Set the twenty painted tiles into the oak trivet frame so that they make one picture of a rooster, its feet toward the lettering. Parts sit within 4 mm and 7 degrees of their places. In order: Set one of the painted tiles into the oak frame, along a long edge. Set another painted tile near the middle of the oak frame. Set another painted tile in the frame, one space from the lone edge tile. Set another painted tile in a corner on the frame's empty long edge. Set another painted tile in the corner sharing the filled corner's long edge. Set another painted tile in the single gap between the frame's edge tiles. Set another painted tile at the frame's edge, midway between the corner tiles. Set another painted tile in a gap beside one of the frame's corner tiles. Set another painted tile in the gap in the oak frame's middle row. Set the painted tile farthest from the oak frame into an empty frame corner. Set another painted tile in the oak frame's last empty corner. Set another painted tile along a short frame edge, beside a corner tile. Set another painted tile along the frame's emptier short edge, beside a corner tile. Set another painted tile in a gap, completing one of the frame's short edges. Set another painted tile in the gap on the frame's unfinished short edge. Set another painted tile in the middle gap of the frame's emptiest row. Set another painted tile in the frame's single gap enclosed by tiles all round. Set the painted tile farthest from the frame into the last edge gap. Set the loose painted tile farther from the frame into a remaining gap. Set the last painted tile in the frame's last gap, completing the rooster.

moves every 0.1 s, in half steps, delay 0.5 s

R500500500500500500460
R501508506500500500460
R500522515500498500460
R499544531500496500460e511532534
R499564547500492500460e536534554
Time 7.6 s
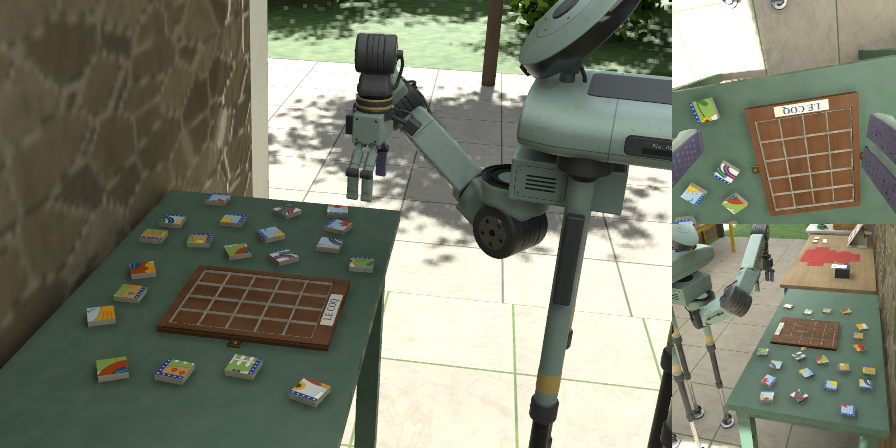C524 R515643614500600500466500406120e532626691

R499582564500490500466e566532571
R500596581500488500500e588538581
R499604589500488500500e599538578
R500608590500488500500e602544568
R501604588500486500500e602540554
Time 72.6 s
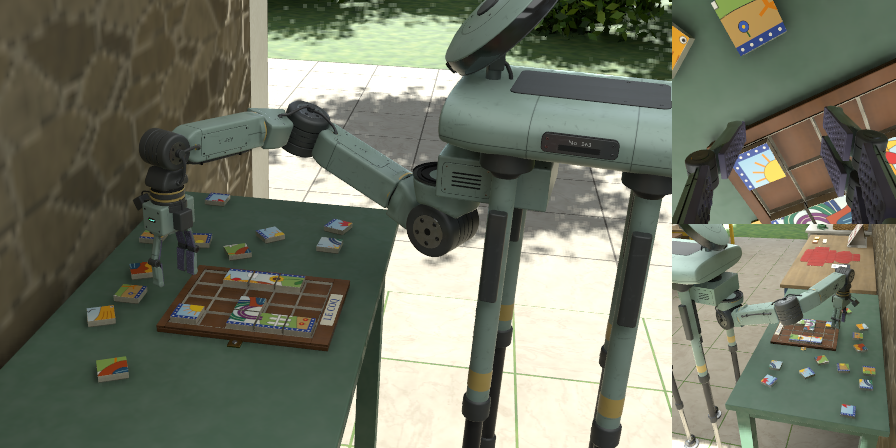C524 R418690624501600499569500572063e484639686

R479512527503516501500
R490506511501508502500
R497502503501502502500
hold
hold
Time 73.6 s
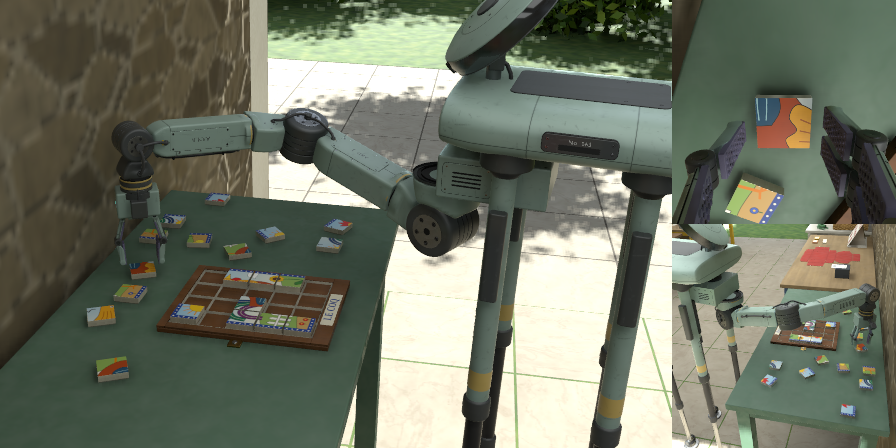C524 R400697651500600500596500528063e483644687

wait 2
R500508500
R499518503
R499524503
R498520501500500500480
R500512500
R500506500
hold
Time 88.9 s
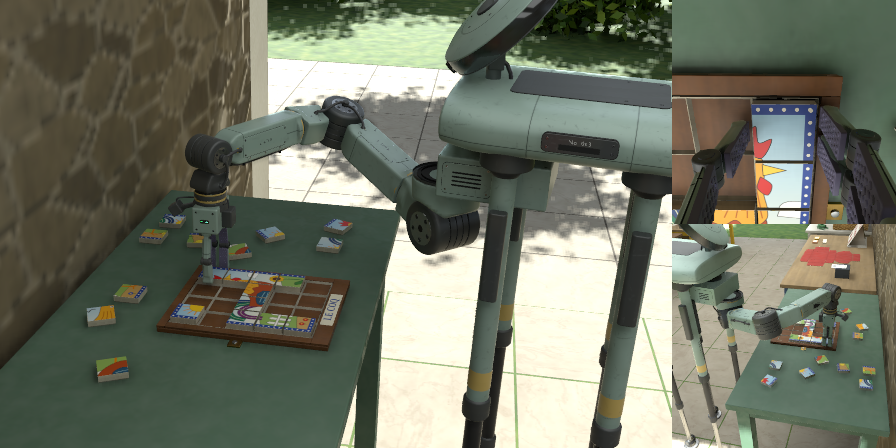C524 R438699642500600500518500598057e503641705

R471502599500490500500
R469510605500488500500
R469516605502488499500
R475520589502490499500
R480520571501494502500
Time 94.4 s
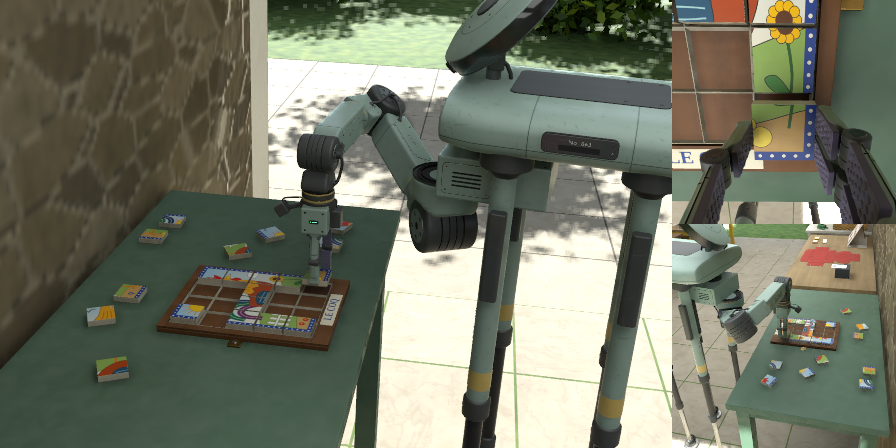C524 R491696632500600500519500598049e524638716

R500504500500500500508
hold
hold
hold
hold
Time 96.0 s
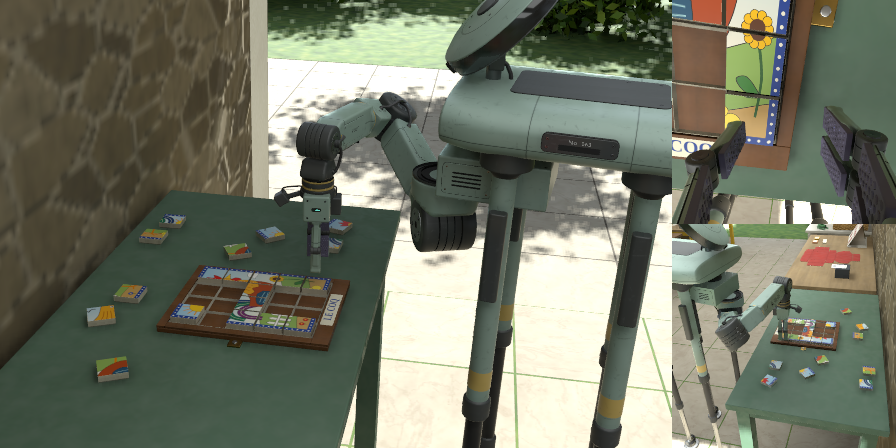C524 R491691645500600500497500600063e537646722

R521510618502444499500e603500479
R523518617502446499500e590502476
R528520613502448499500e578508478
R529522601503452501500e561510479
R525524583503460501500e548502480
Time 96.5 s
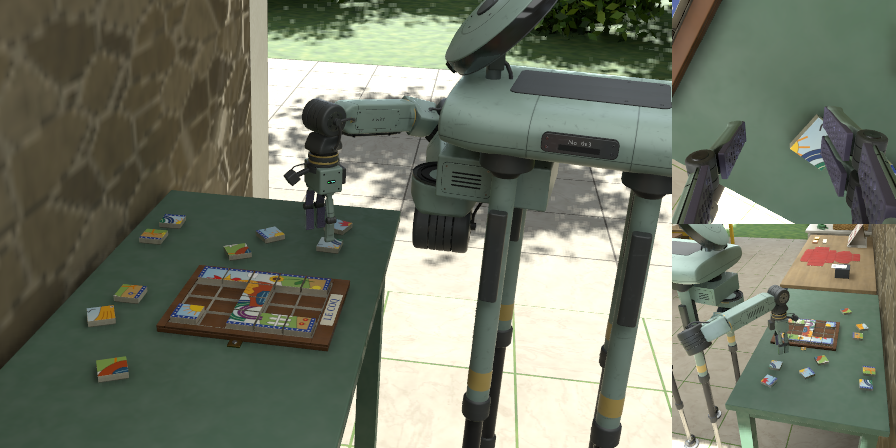C524 R495690677500600499449500586063e572647722

R516518554502474499500e527498487
R508512532502484499500
R504506514
R503502505
hold
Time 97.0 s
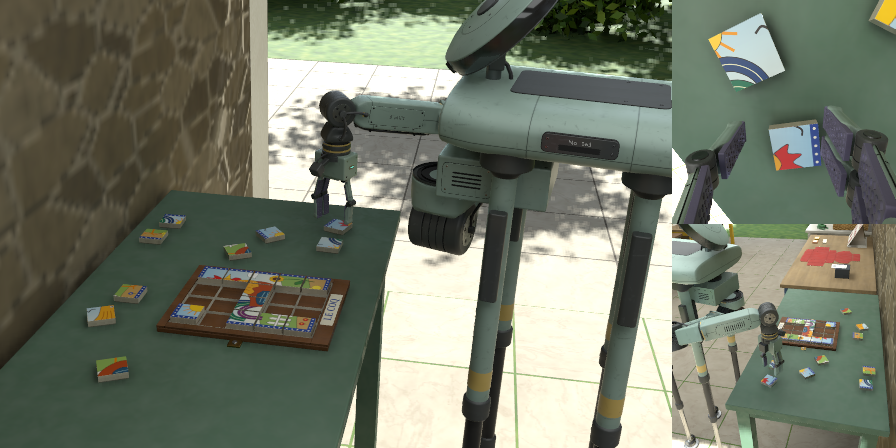C524 R502695705500600499416500555063e591650716

hold
hold
hold
R497510499
R496520500
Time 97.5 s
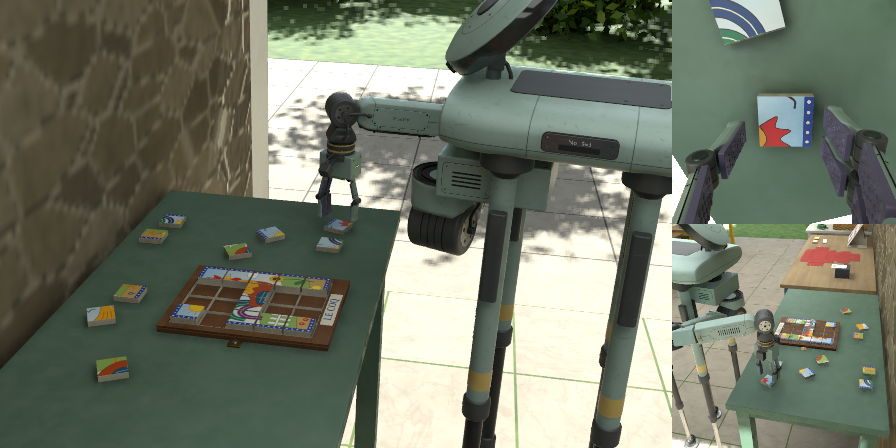C524 R504697710500600500413500549063e593650715

R497524499
R500522500500498500480
R500514500
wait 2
R500500500
hold
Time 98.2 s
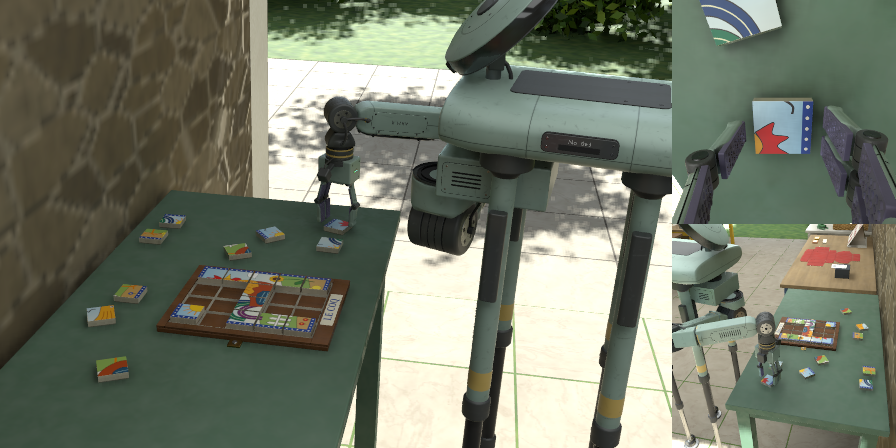C524 R503701710500600500413500549063e592653716

hold
R500500500500500500490
hold
R500502500
hold
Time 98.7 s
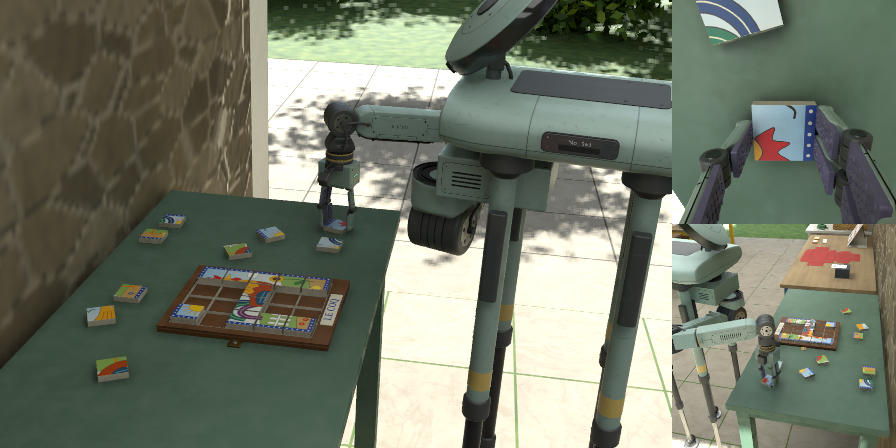C524 R503702710500600500412500548049e592653716

hold
R500484500
R498466496
R489452485
R476448471500498500500
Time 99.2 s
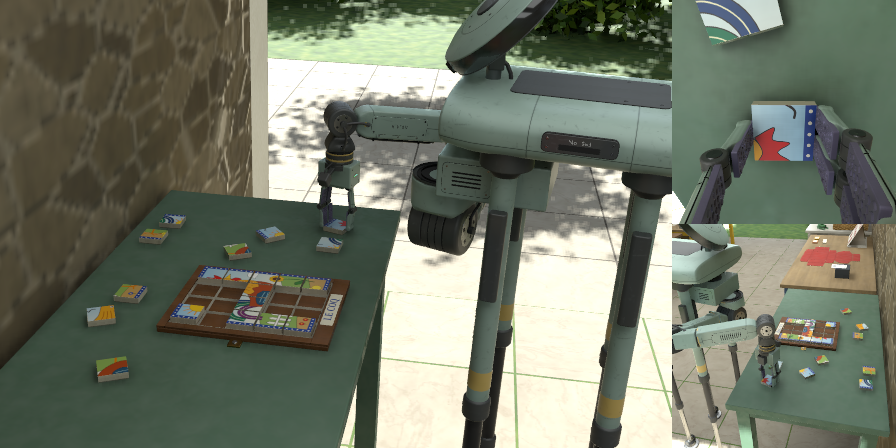C524 R503702710500600500412500548049e592653716

R458454451500494500500
R445466433500492500500
R433480416500490500500
R425488409498490501500
R425496409498490501500
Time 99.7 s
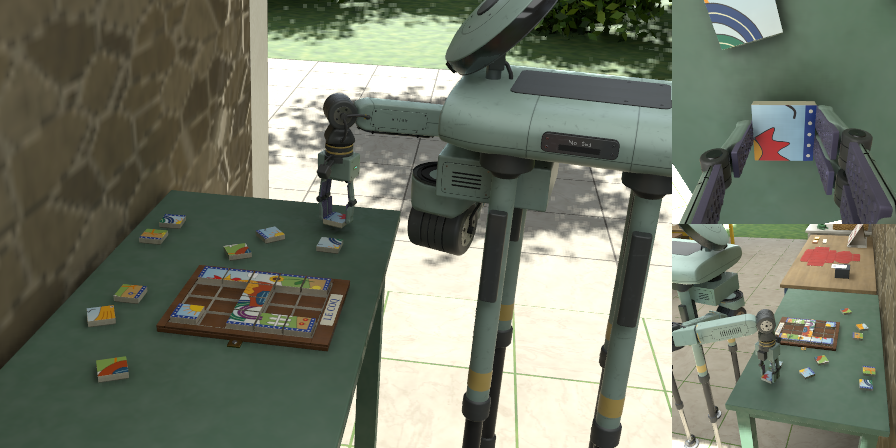C524 R502695708500600500412500548049e589648716

R424500407499490503500
R424500405499490503500e376498502
R424500407498490501500e372504495
R425502409500490500500e379490481
R424500407501490502500e376502473
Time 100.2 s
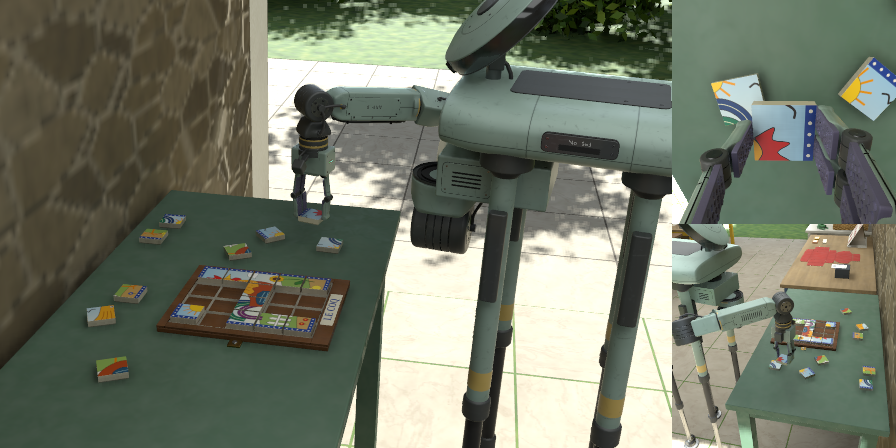C524 R484688687501600500409500541049e564638720

R421504404499490503500e370520467
R422510406498490501500e379516457
R425516409498490501500e392502446
R425520409499490503500e400502440
R434524423499490503500
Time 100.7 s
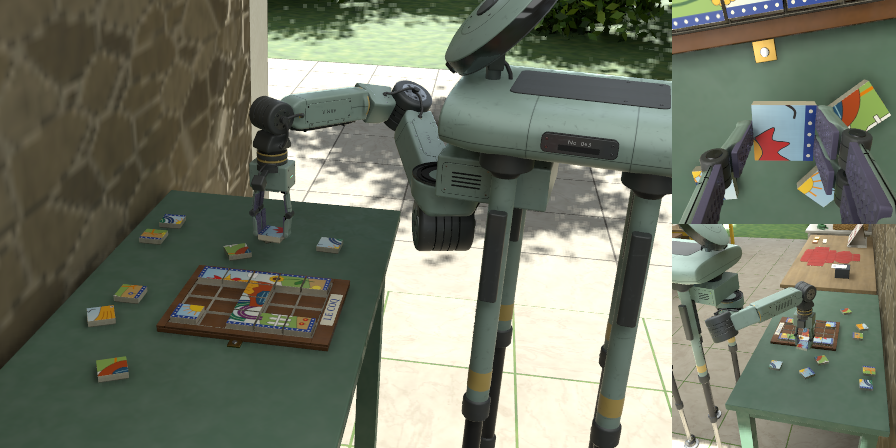C524 R464688662501600501405500532049e530636717

R447524436501492502500
R464518459501496502500
R478512475
R491506491498498501500
R497502499
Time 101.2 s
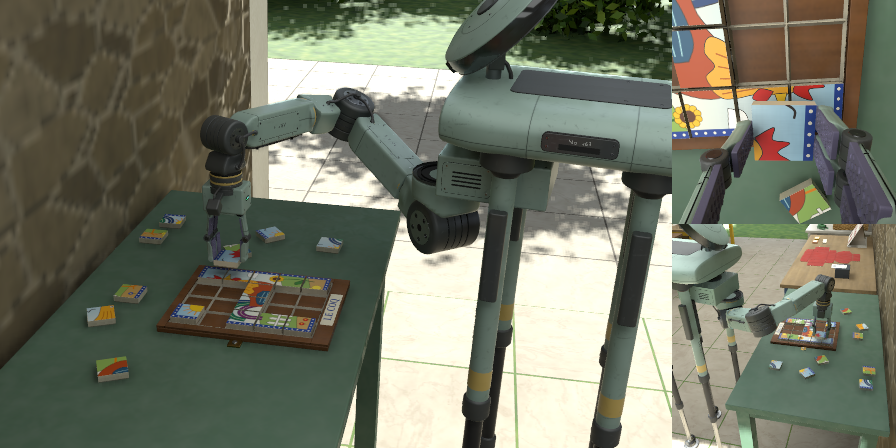C524 R443692637501600500403500522049e500638702

hold
hold
R500508500
R500516500
R500520500
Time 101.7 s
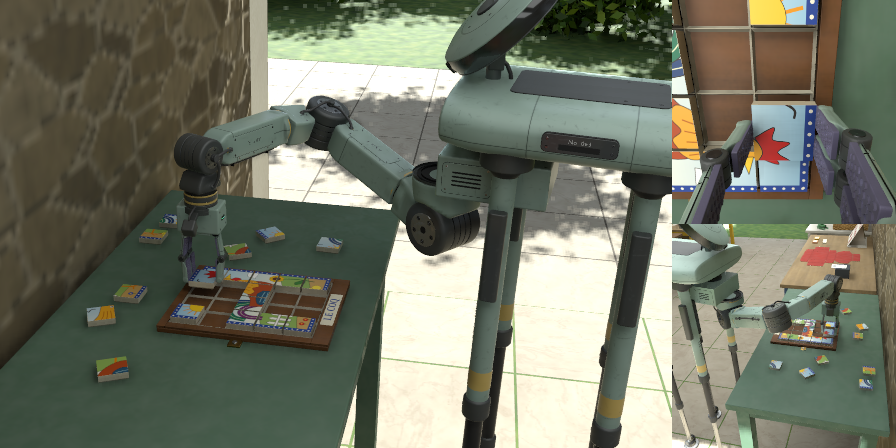C524 R436695628500600500402500519049e494640697

R501518502
R500512500
R500508500500500500510
R500504500500500500508
hold
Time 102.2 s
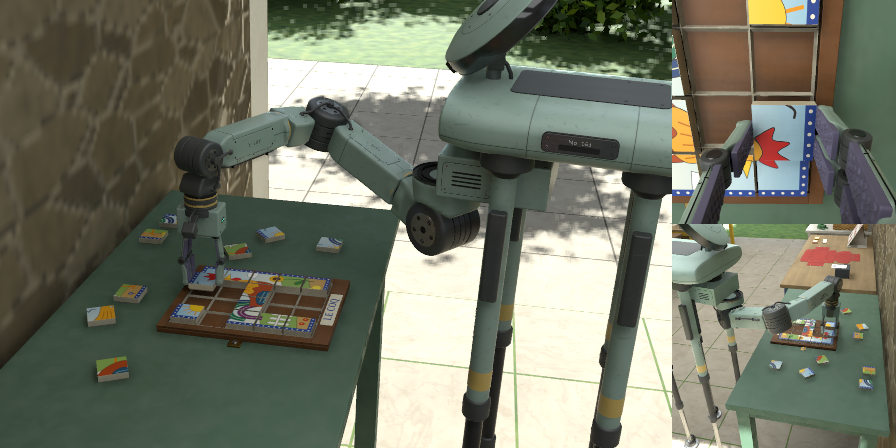C524 R436698628500600500402500519049e493641697

R500500500
hold
hold
R500488500
R497476503500500500506
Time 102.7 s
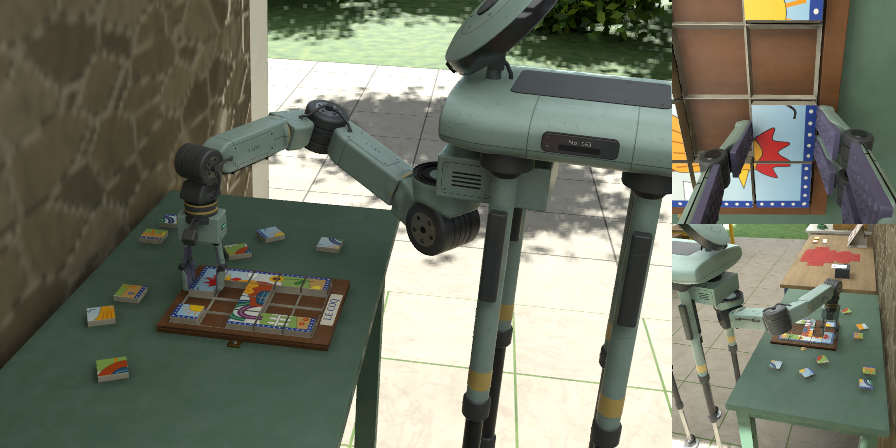C524 R436700628500600500402500519056e493642698

R491468515
R483464530
R471470553
R457478570
R449488585
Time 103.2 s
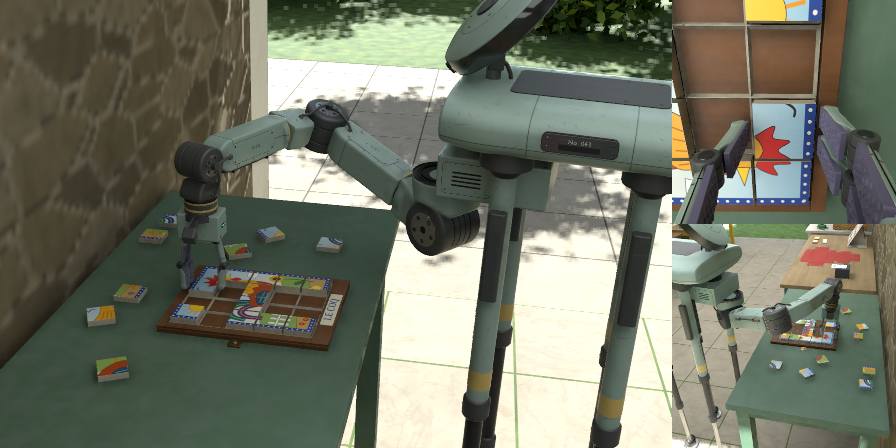C524 R435698629500600500402500519057e493641698

R446494593
R445496596
R443500597501498502500
R443506597
R445510596
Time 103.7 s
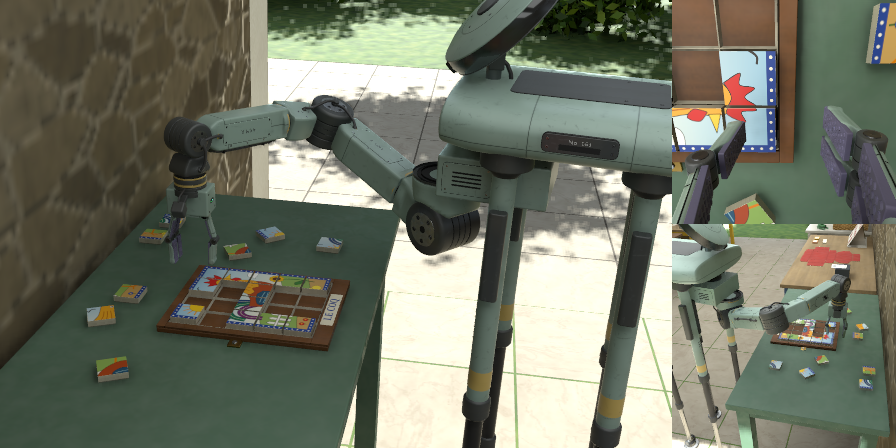C524 R426690644500600500402500519063e496640700

R443516597
R445522591
R453522579
R461522564
R474518543
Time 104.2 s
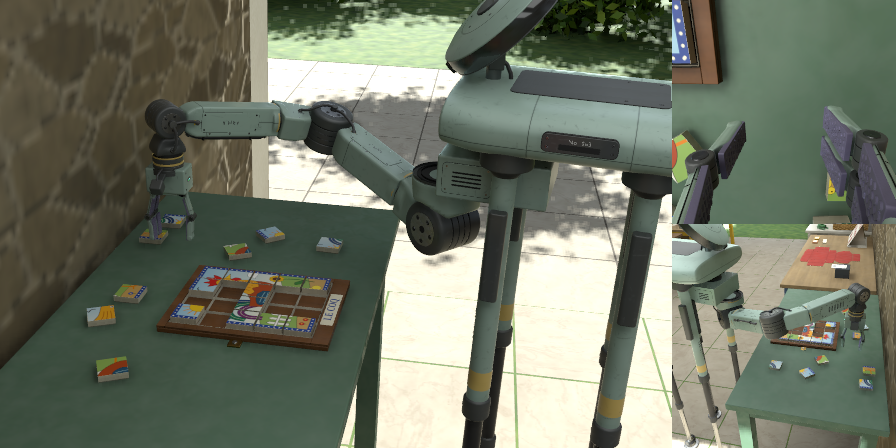C524 R411691671500600500402500518063e495644701

R483514525
R490506511501498502500
hold
hold
hold
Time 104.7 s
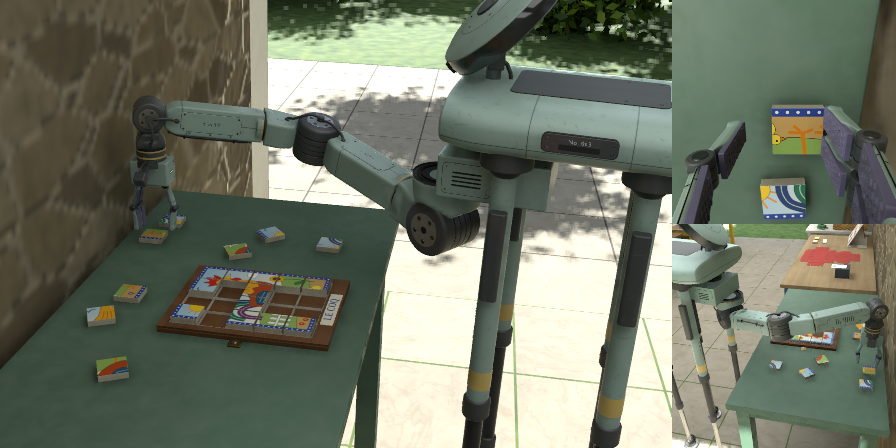C524 R400696691500600499402501518063e489649697

R499506498
R497514499
R497518499
R499516498
R500512500
R500508500500500500480
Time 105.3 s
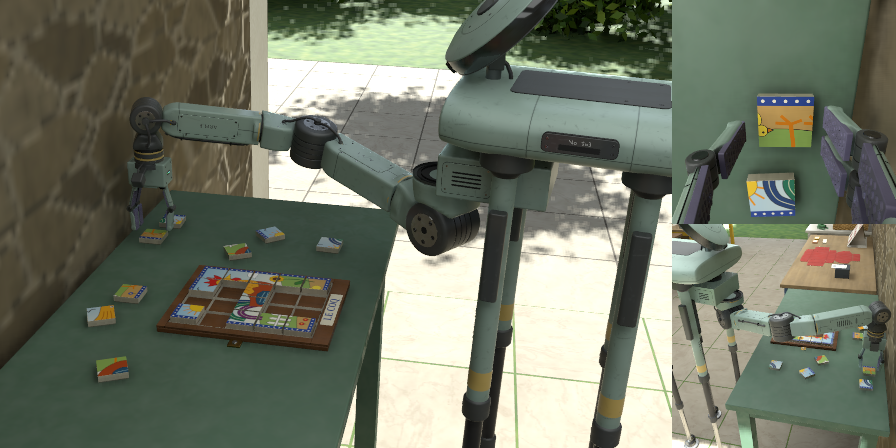C524 R399697693500600500401500517063e488650696

R500504500
R500502500
hold
hold
hold
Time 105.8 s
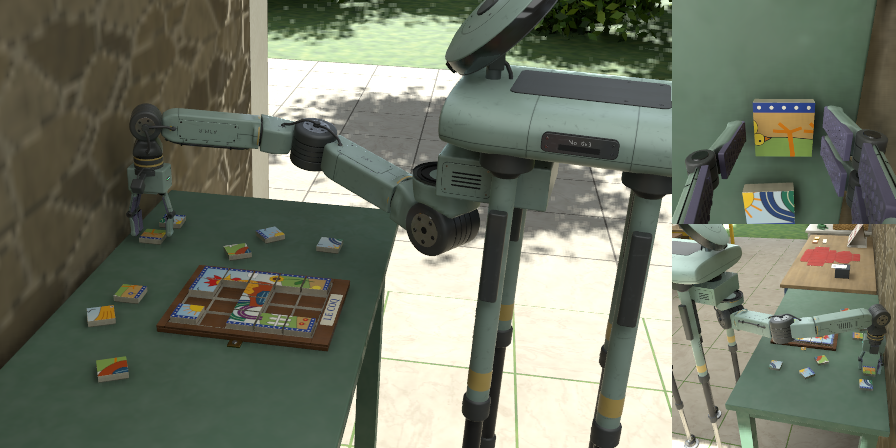C524 R399701692500600500401500517063e488652697

hold
R502484499500500500490
R505464497
R515450489500494500500
R529446476500486500500
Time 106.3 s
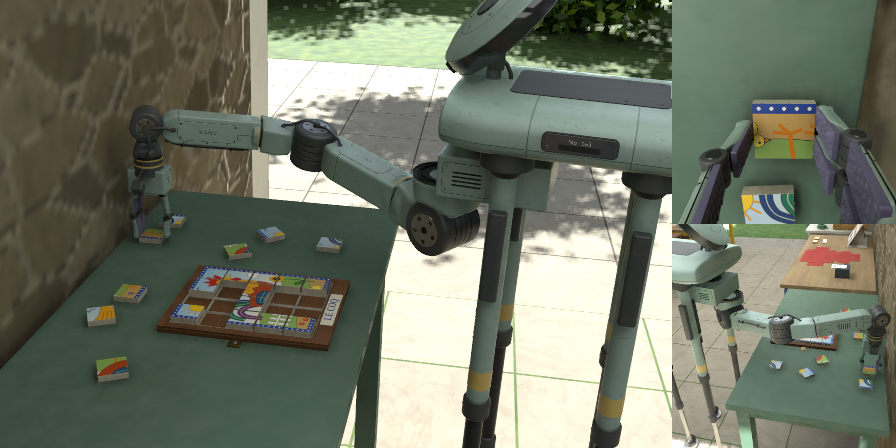C524 R399702692500600500401500517049e488652697

R548452460500476500500
R566464448499468498500
R580478435499460498500
R590488428499456498500
R594494426499454498500
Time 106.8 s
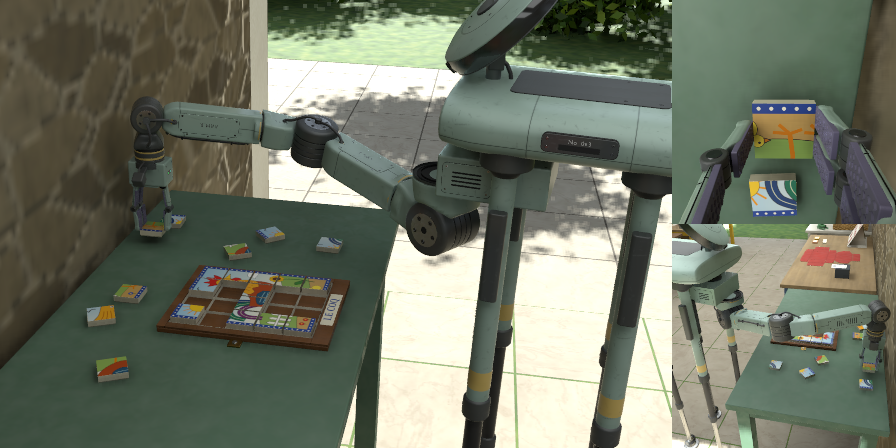C524 R401694691499600500401499514049e491647698

R593498424499454498500
R591500425498456496500
R593500424498454496500
R594500426499454498500
R593500424499454498500
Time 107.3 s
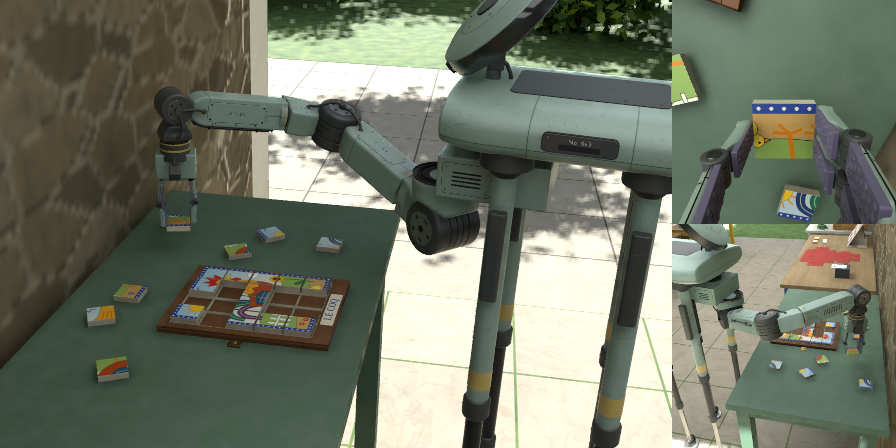C524 R421687674499600501402499479049e505643708

R591500425498454496500
R593502424498454496500
R593506424499454498500
R591510425499456498500
R592516423499454498500
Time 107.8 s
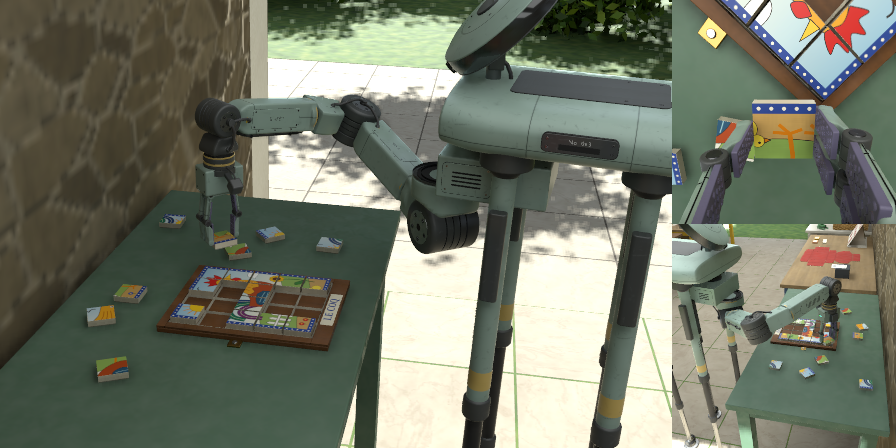C524 R446687653499600501420500440049e513643712

R589522426497456499500
R578524435497460497500
R565524446498468496500e468498479
R542518463499478498500e476496482
R527512477499486498500
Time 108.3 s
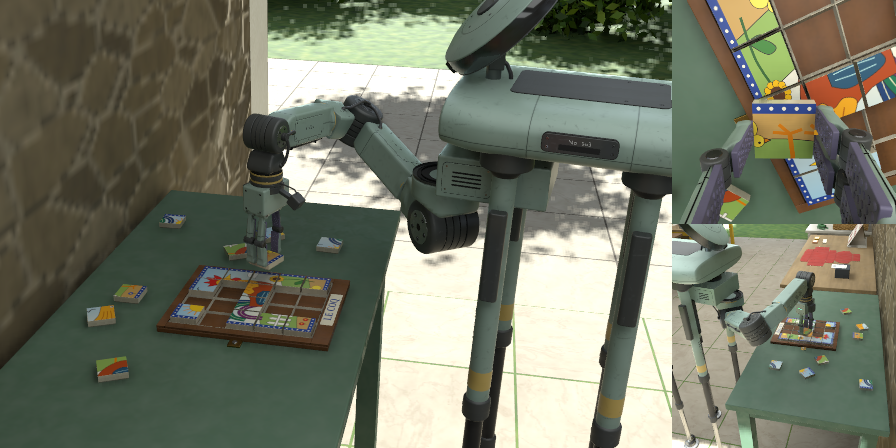C524 R471688633499600501452501412049e510644711

R511506491
R503502497
hold
hold
R500506500
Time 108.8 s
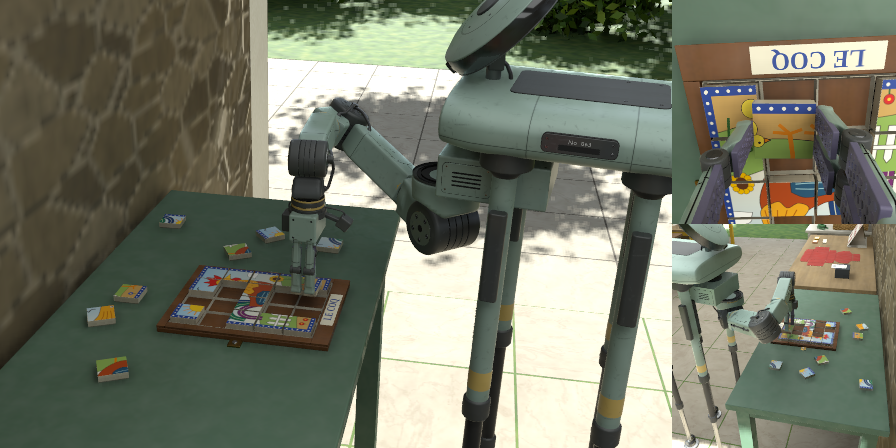C524 R488694619499600501480501402049e503644707

R500514500498498501500
R500516500
R501514502
R501510502
R500506500500500500510
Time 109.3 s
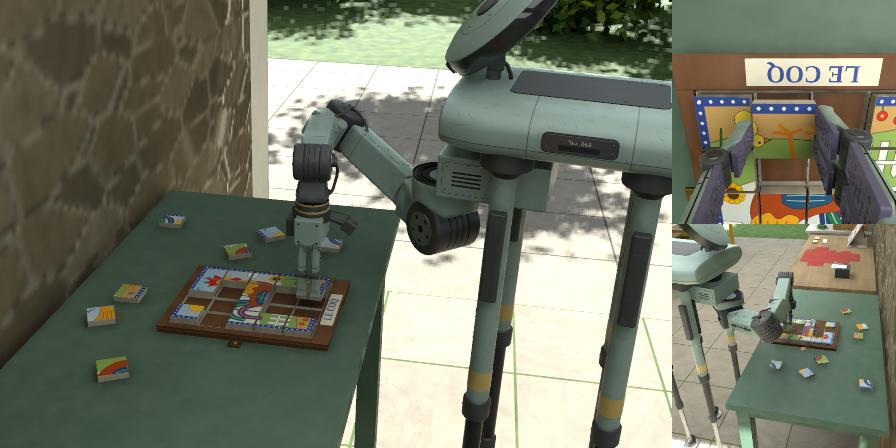C524 R489695618500600500481501402049e502644706

R500502500500500500508
hold
hold
hold
hold
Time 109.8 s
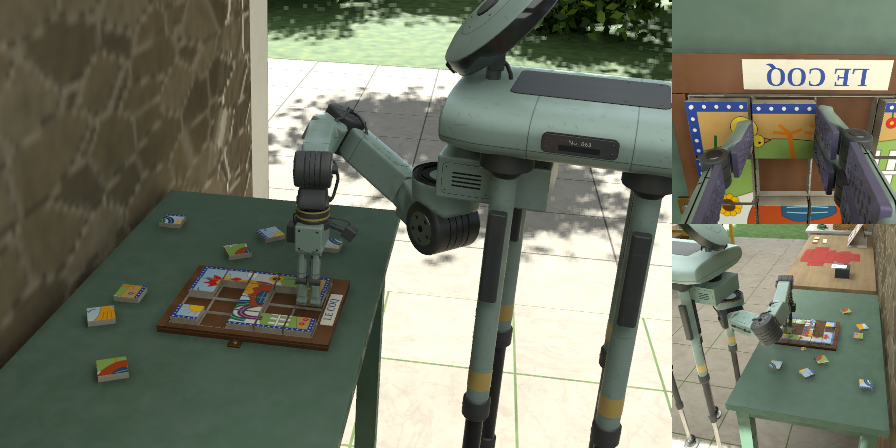C524 R489698618500600500482500402050e502646707

hold
hold
hold
hold
R498490501
R497480503500502500506
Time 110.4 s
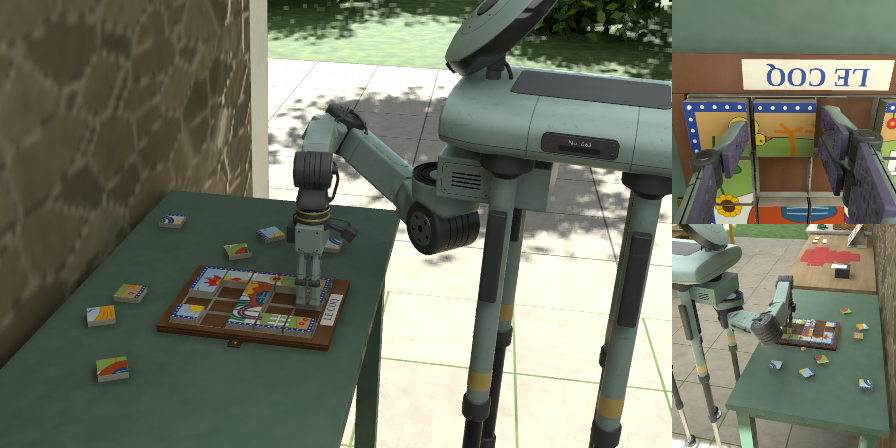C524 R489698618500600500482500402057e502646707

R495472518501506502500
R488470536500512500500
R480474562500520500500
R473482585502526499500
R467488605502532499500e603496547
R462494614500536500500e614488542
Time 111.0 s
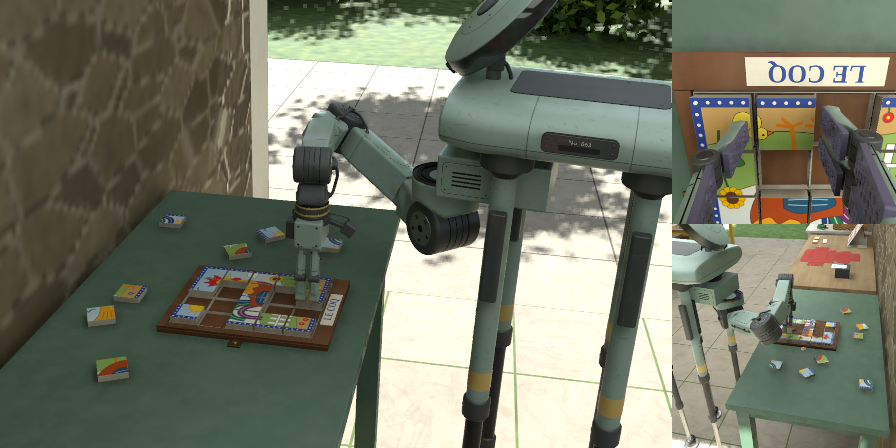C524 R488695620499600500480500402063e504645708

R462496619500538500500e596506533
R461500621502538499500e589494521
R462506619503536501500e581480509
R461508621503538501500e568490509
R461514617501538502500e545508508
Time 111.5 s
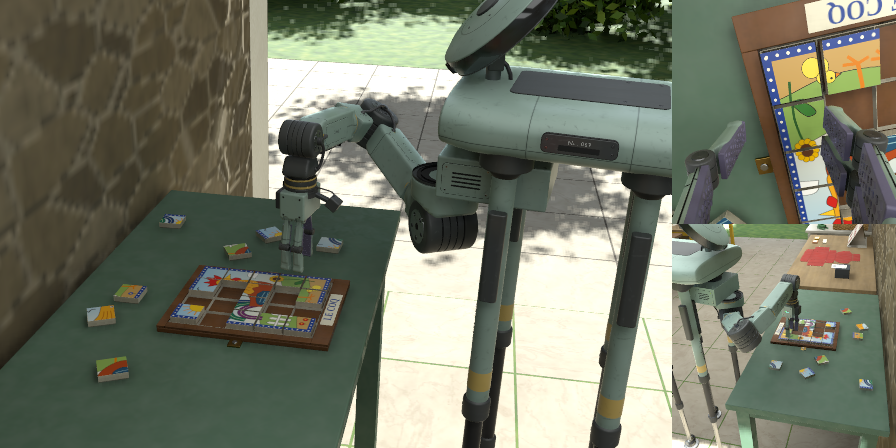C524 R481690644500600499455500411063e527646720

R460522615501536502500
R466524599503530501500
R471522581503526501500
R479518556503518501500
R488514532503510501500
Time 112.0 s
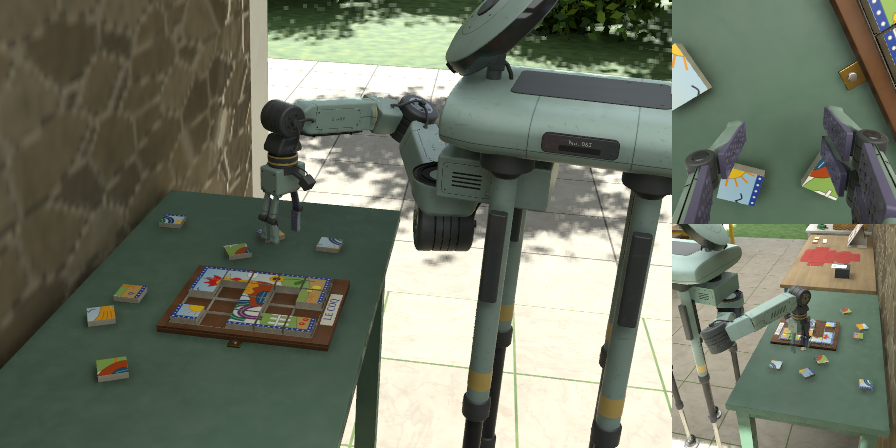C524 R471691677500600499426500432063e547646723

R494508511501504502500
R497502503
hold
R500500500502500499500
R500502500
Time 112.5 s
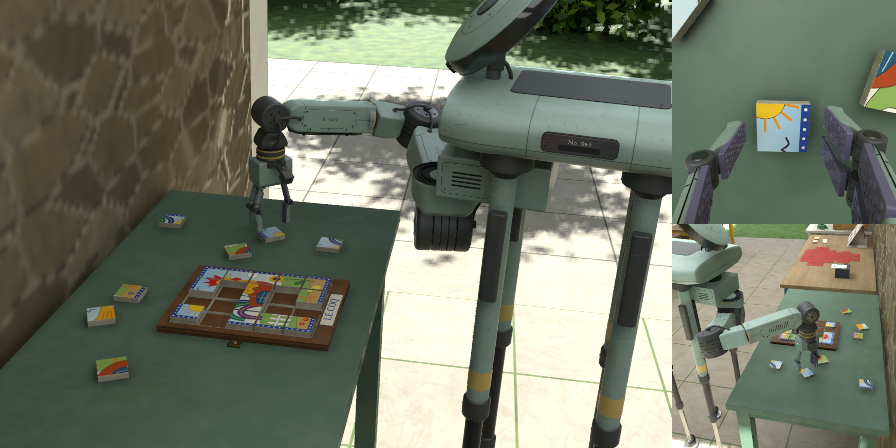C524 R465697696500600500414500449063e549649724

R499510498
R499520498
R500524500
R500520500500500500480
R500512500
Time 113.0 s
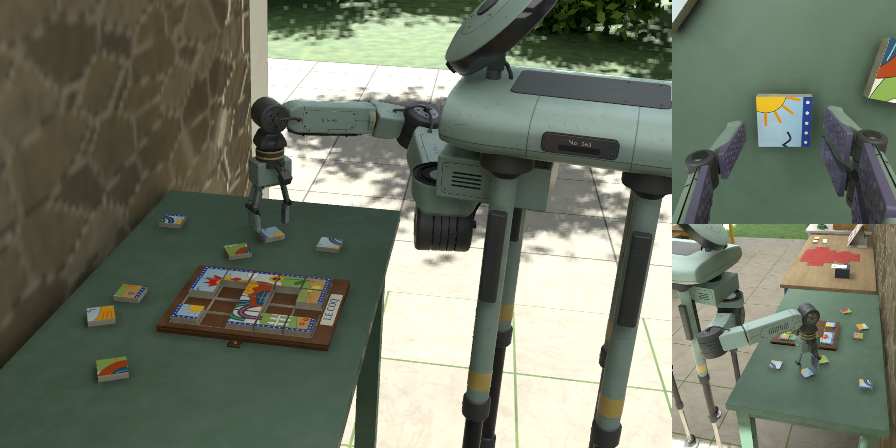C524 R464697697500600500414500450063e549650724

R500506500
hold
hold
hold
hold
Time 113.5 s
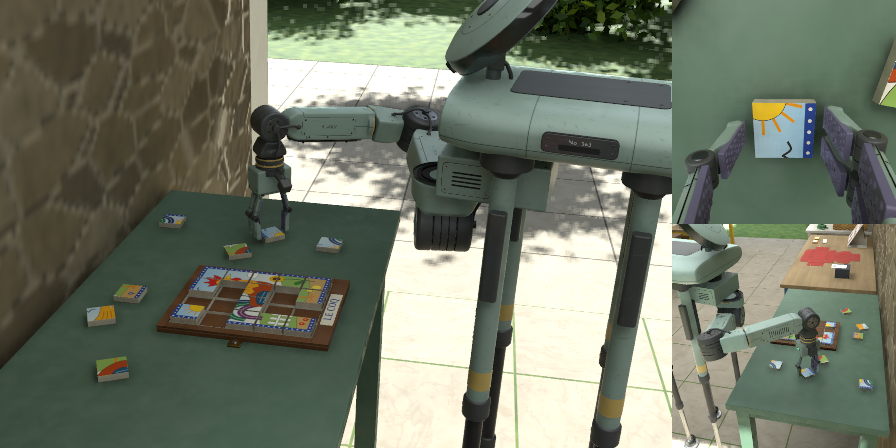C524 R464702697500600501414500450060e549652725

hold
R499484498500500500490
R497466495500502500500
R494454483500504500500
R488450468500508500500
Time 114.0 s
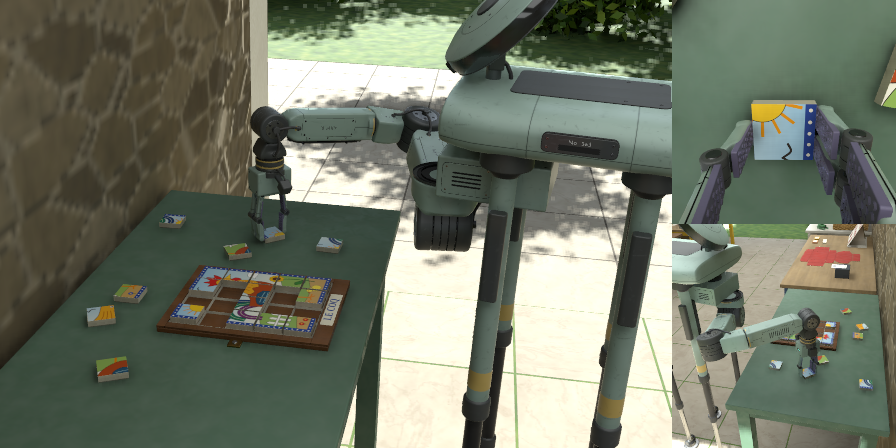C524 R464702697500600501414500450049e550652725

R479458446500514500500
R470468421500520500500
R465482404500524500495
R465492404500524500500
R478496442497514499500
